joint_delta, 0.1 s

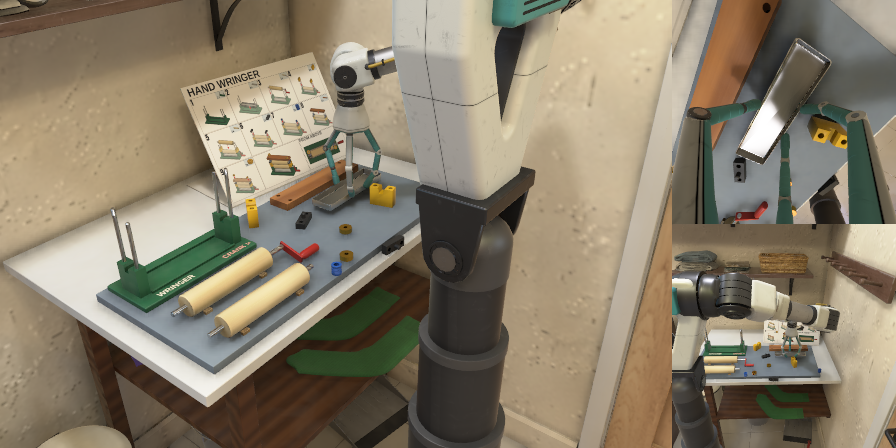R joints 46 60 -69 93 68 -74 -149, 524 -425 48, 0 0 -100, -100 -2 0, 61, tips 0 -45 199, 27 18 198, -27 18 199. Torso joints 507. Base. Camera -306 624 706, 56 -67 -49, -77 -63 -3

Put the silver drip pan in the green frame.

R524500509549505453539485t500523497i496484497m504484497 B500500500
